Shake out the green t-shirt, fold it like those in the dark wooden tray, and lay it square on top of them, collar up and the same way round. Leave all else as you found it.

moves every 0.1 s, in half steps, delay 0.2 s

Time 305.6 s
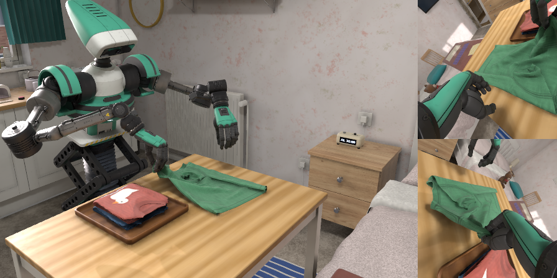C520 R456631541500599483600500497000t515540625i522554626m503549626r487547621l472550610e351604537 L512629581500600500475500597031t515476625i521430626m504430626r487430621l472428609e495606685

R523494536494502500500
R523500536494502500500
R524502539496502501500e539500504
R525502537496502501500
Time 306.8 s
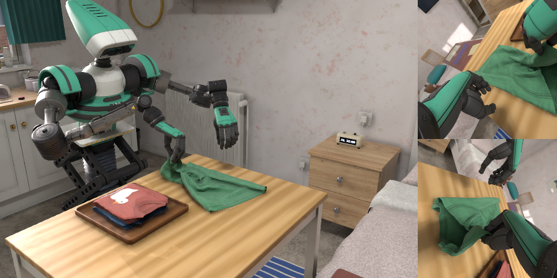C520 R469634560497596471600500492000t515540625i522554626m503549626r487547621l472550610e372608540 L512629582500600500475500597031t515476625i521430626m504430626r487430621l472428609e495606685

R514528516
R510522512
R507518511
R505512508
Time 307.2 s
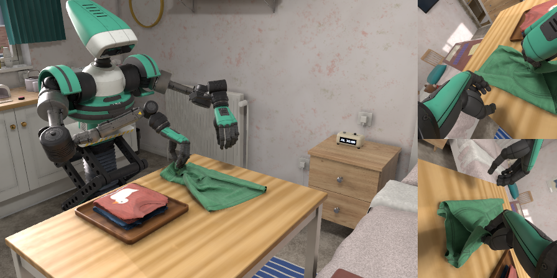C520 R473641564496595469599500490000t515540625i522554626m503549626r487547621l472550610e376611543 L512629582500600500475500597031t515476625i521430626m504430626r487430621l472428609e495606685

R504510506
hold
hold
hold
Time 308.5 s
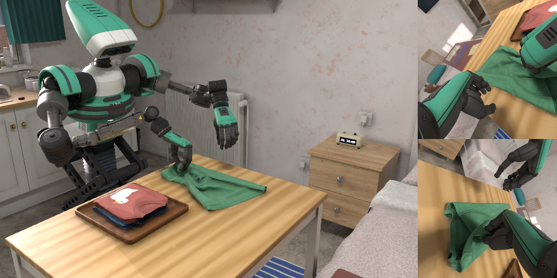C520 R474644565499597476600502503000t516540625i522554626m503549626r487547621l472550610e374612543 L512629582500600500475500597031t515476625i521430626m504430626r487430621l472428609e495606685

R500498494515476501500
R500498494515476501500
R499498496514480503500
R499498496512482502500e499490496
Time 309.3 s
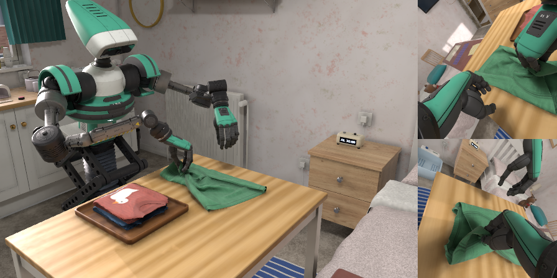C520 R475643564502600494595500532000t516541625i522554627m503549626r487547621l472550610e371610541 L512629582500600500475500597031t515476625i521430626m504430626r487430621l472428609e495606685

R500498500
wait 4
R499500502 B501500500
R498500506 B502499500
R497500509 B504497500
R496500511502500501500 B505496500
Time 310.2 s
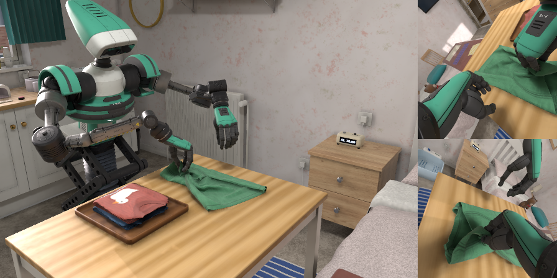C520 R475643564502600494594500533000t516541625i522554627m503549626r487547621l472550610e371610541 L512629582500600500475500597031t515476625i521430626m504430626r487430621l472428609e495606685

R495500513 B506495500
R495500519 B508495500
R494498523 B509494500
R494500523 B510493500
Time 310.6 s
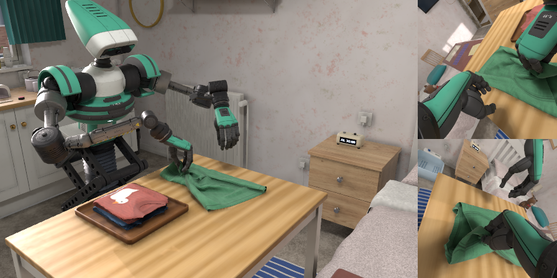C520 R475643564502600495594500533000t516541625i522554627m503549626r487547621l472550610e371610539 L513629579500600500475500597031t515476625i521430626m504430626r487430621l472428609e496606683

R493500525 B511492500
R492500529 B512492500
R493500531 B513491500
R492500533 B514491500
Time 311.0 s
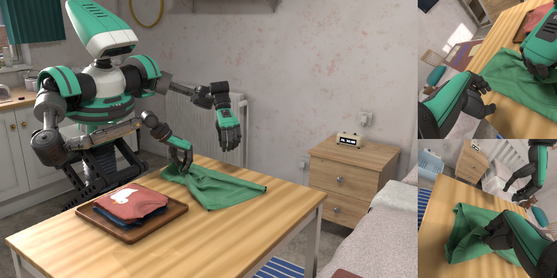C520 R475643564502600495594500533000t516541625i522554627m503549626r487547621l472550610e372611534 L514629575500600500475500597031t515476625i521430626m504430626r487430621l472428609e497606678

R492498533 B514490500
R490500533 B514490500
R490498535 B514490500
R490498533 B514491500
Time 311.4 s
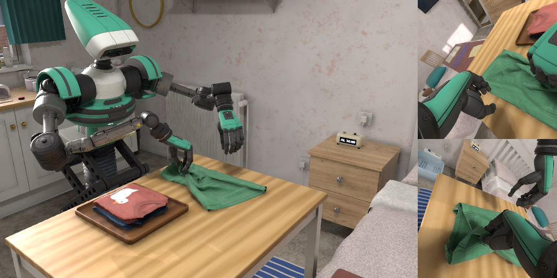C520 R475643564502600495594500533000t516541625i522554627m503549626r487547621l472550610e375612528 L516629568500600500475500597031t515476625i521430626m504430626r487430621l472428609e499606671

R492500533 B514491500
R492500533 B514491500
R493500531 B513491500
R492500529 B512491499
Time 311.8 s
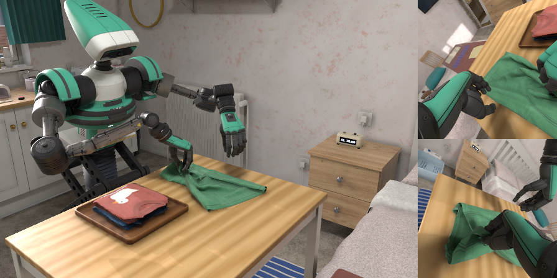C520 R475643564502600495594500533000t516541625i522554627m503549626r487547621l472550610e377613522 L517629561500600500475500597031t515476625i521430626m504430626r487430621l472428609e500606665

R492498529 B512491500
R493498525 B511492500
R494500521 B509494500
R495500519 B508495499
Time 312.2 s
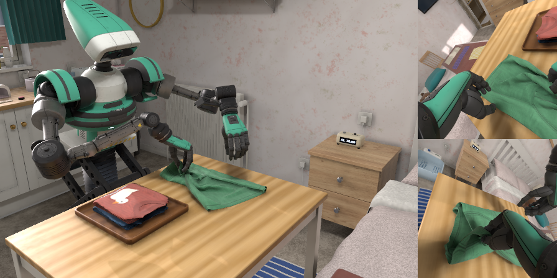C520 R475643564502600495594500533000t516541625i522554627m503549626r487547621l472550610e380614517 L519629555500600500475500597031t515476625i521430626m504430626r487430621l472428609e502606658

R495498519 B507495500
R496498516 B506496500
R497500509 B504497500
R498498506 B503498500
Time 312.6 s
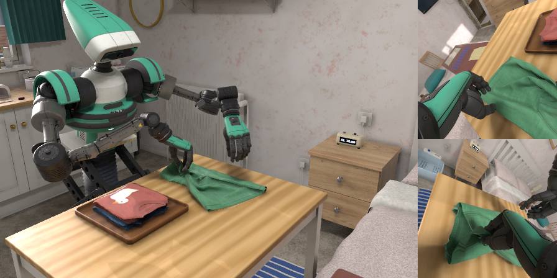C520 R475643564502600495595500533000t516541625i522554627m503549626r487547621l472550610e382615514 L520629551500600500475500597031t515476625i521430626m504430626r487430621l472428609e503606654

R499498504
hold
hold
L498498495500502500500t500503500i500497500m500498500r500497500l500497500
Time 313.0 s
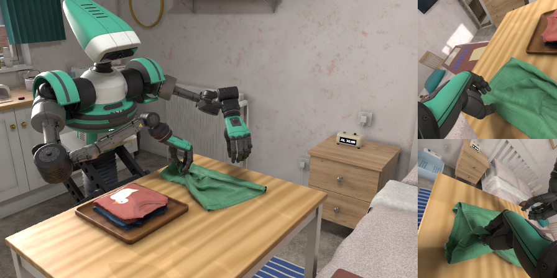C520 R475643563502600495594500533000t516541625i522554627m503549626r487547621l472550610e383615512 L520629549500600500475500597031t515476625i521430626m504430626r487430621l472428609e503606652

L497500486
L492500476500506500500i500498500
L489500471500508500500
L488498464500508500500
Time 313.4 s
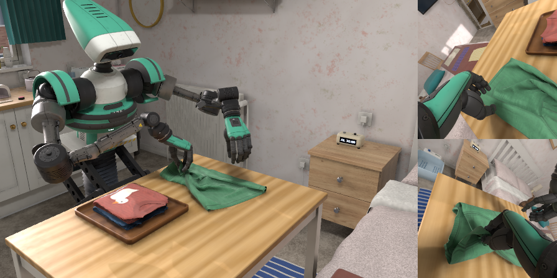C520 R475643564502600495594500533000t516541625i522554627m503549626r487547621l472550610e383615512 L520629547500600501476499597036t515479625i521428626m504428626r487427621l472425609e503606651

L484500456500510500500
L480502448498512499500
L477502445498514499500
L476502444498516499500
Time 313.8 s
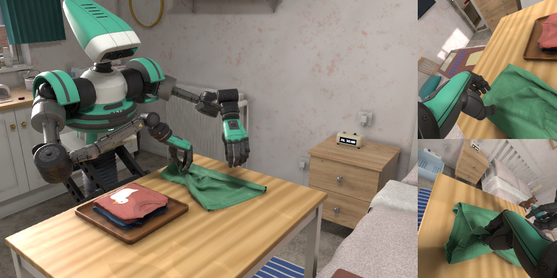C520 R475643564502600495594500533000t516541625i522554627m503549626r487547621l472550610e383615512 L517629539500600501483499599036t515479625i521428626m504428626r487427621l472425609e502606644

L476502444498516499500
L473504446500516500500
L470506449500516500500
L469510450498518499500
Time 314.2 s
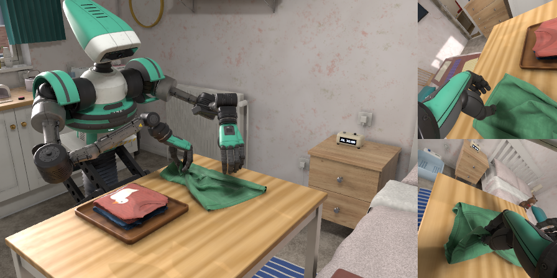C520 R475643564502600495594500533000t516541625i522554627m503549626r487547621l472550610e383615512 L512630528500600500494500600036t515479625i521428626m504428626r487427621l472425609e500605633

L470516453498520499500
L471520457497518501500
L473522463499516502500
L477520470500514500500
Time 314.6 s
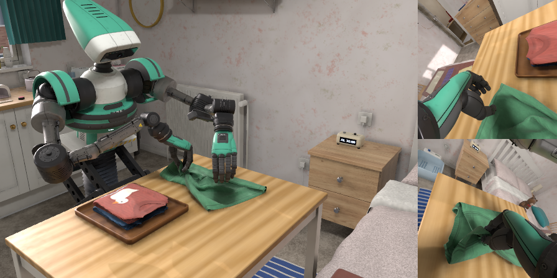C520 R475643564502600495594500533000t516541625i522554627m503549626r487547621l472550610e383615512 L506632518500600500508500600036t515479625i521428626m504428626r487427621l472425609e496604623

L481516476498512499500
L485512482498508499500
L491510488500504500500
L494504494500502500500
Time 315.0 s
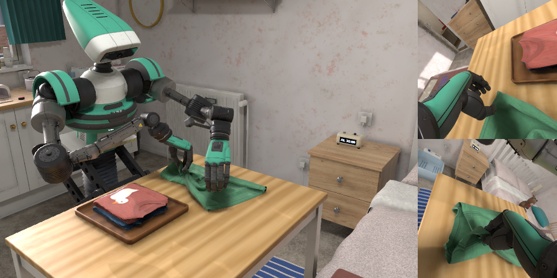C520 R475643563502600495594500533000t516541625i522554627m503549626r487547621l472550610e383615512 L502636512500600500517500599036t515479625i521428626m504428626r487427621l472425609e491603616

hold
hold
hold
L501500498500502500500
L499502496500504500500
